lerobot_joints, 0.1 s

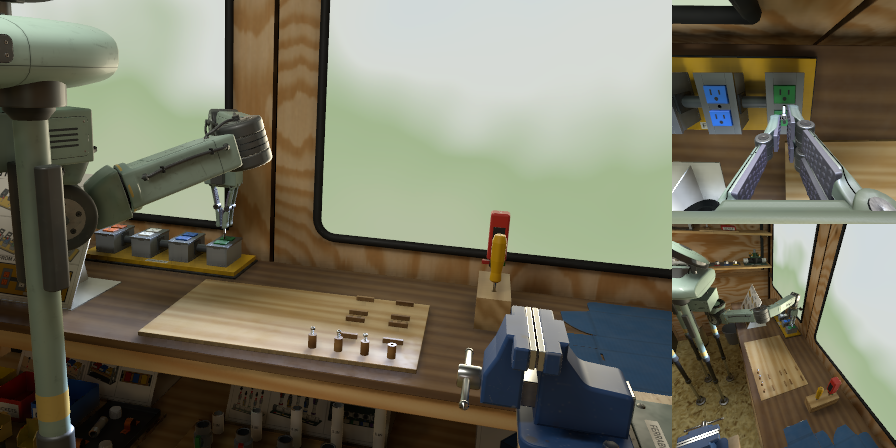R joints 27 106 -94 80 -73 89 34, 799 138 130, 0 0 -100, 30 -95 0, 8. Torso joints 614. Base. Camera -422 -911 529, 84 49 -24, 52 -86 4
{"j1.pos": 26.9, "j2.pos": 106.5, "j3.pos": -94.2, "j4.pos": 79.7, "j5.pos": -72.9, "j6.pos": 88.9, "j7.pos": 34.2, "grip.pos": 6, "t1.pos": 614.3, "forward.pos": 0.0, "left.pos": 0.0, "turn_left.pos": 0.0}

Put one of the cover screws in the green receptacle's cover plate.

{"j1.pos": 27.1, "j2.pos": 106.3, "j3.pos": -94.3, "j4.pos": 80.1, "j5.pos": -73.1, "j6.pos": 88.7, "j7.pos": 34.4, "grip.pos": 0, "t1.pos": 614.3, "forward.pos": -0.1, "left.pos": 0.1, "turn_left.pos": 0.0}
